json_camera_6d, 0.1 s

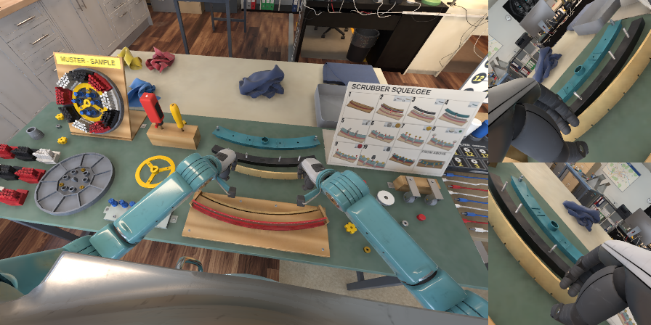R 191 60 650, -1 47 88, -8 -88 46, 22, tips 15 28 125, 21 65 125, 4 65 126. L -49 32 669, 4 47 88, -36 83 -43, 22, tips 15 -28 124, 21 -65 126, 4 -65 125. Base. Camera 651, 0 -58 -82
{"right": {"position": [0.191, 0.060, 0.650], "rotation": [-0.997, 0.066, -0.046, -0.080, -0.882, 0.464], "gripper": 0.022, "thumb": [0.015, 0.028, 0.125], "index": [0.021, 0.065, 0.125], "middle": [0.004, 0.065, 0.126]}, "left": {"position": [-0.049, 0.032, 0.669], "rotation": [0.934, 0.296, -0.202, -0.356, 0.831, -0.428], "gripper": 0.022, "thumb": [0.015, -0.028, 0.124], "index": [0.021, -0.065, 0.126], "middle": [0.004, -0.065, 0.125]}, "base": [0.000, 0.000, 0.000]}

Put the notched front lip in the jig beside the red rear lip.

{"right": {"position": [0.199, 0.026, 0.675], "rotation": [-0.997, 0.066, -0.045, -0.079, -0.883, 0.463], "gripper": 0.022, "thumb": [0.015, 0.028, 0.125], "index": [0.021, 0.065, 0.125], "middle": [0.004, 0.065, 0.126]}, "left": {"position": [-0.036, -0.001, 0.695], "rotation": [0.933, 0.295, -0.204, -0.356, 0.829, -0.432], "gripper": 0.022, "thumb": [0.015, -0.029, 0.124], "index": [0.021, -0.065, 0.126], "middle": [0.004, -0.065, 0.125]}, "base": [0.000, 0.000, 0.000]}
